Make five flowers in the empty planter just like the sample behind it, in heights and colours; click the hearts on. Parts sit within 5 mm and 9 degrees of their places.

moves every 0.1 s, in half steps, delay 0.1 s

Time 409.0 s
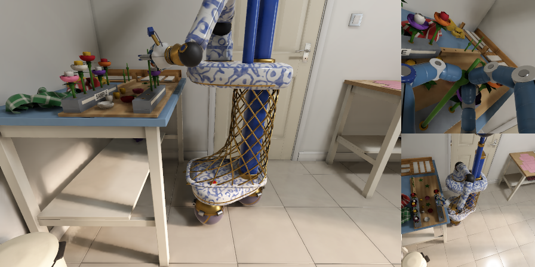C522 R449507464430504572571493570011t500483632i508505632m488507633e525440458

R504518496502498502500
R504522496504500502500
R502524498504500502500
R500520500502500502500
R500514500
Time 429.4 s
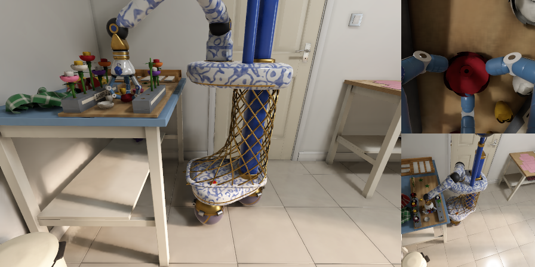C522 R425546458500600500406500534048t500466638i528515633m474515633e492438466

R502420500500494500500e525462508
R502402500500490500500
R500398502500484500500t500503499
R498394500502480500500
R500396500502478500500
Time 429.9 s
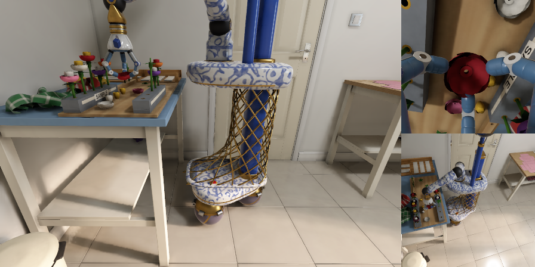C522 R425522458500600499403500524047t500466636i527515633m474515633e498426470

R504396500500478498500e520458526
R510394503500478498500
R527404508502478500500
R551416514502478500500
R569424520502478498500
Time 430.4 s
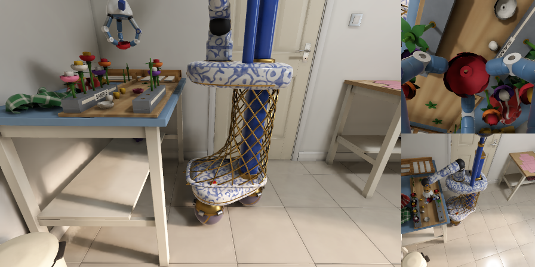C522 R429495459499600499400499504047t500466636i527515633m474515633e505413479

R576428523502476498500
R570462522500478498500e556456551
R559514517500480498500
R537552509502486498500
R514562505502492500500
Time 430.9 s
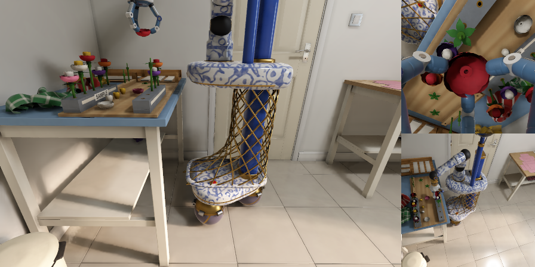C522 R446485464499600499401499485047t500466636i527515633m474515633e519400492

R502554502
R500534500
R502518500
hold
hold
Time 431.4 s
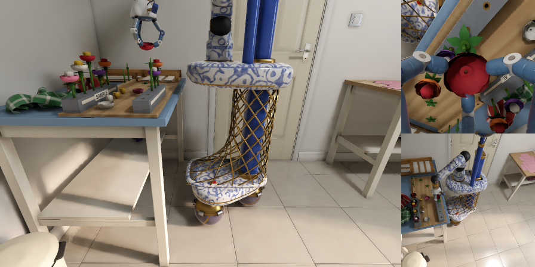C522 R448498465499600500402499482047t500466636i527515633m474515633e518401489

hold
R505508494498500500500
R511518491494500497500
R515520491492500497500
R513520491494500499500
